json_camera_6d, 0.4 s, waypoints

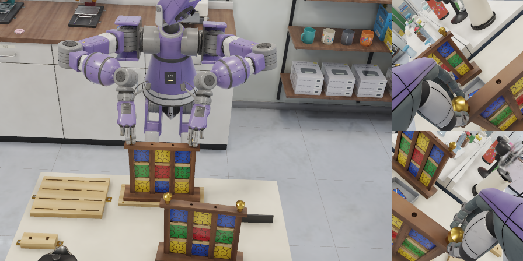R -239 27 1795, -4 81 58, 8 59 -81, 20, tips 15 30 124, 24 65 125, 7 66 124, -10 41 58. L -7 36 1800, -4 81 59, 17 -57 80, 20, tips 16 -30 124, 24 -66 125, 6 -65 124, -10 -41 58. Base. Camera 1367, 5 -81 -58
{"right": {"position": [-0.239, 0.027, 1.795], "rotation": [0.996, -0.009, 0.087, 0.076, 0.586, -0.807], "gripper": 0.020, "thumb": [0.015, 0.030, 0.124], "index": [0.024, 0.065, 0.125], "middle": [0.007, 0.066, 0.124], "ring": [-0.010, 0.041, 0.058]}, "left": {"position": [-0.007, 0.036, 1.800], "rotation": [-0.985, -0.130, 0.115, 0.170, -0.572, 0.803], "gripper": 0.020, "thumb": [0.016, -0.030, 0.124], "index": [0.024, -0.066, 0.125], "middle": [0.006, -0.065, 0.124], "ring": [-0.010, -0.041, 0.058]}, "base": [0.000, 0.000, 0.000]}

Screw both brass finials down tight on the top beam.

{"right": {"position": [-0.239, 0.027, 1.793], "rotation": [0.794, 0.383, -0.473, -0.607, 0.439, -0.663], "gripper": 0.006, "thumb": [0.018, 0.050, 0.117], "index": [0.023, 0.056, 0.122], "middle": [0.006, 0.056, 0.120], "ring": [-0.010, 0.042, 0.057]}, "left": {"position": [-0.007, 0.035, 1.799], "rotation": [-0.625, -0.475, 0.620, 0.780, -0.337, 0.528], "gripper": 0.005, "thumb": [0.017, -0.050, 0.117], "index": [0.022, -0.054, 0.122], "middle": [0.005, -0.056, 0.121], "ring": [-0.010, -0.042, 0.057]}, "base": [0.000, 0.000, 0.000]}
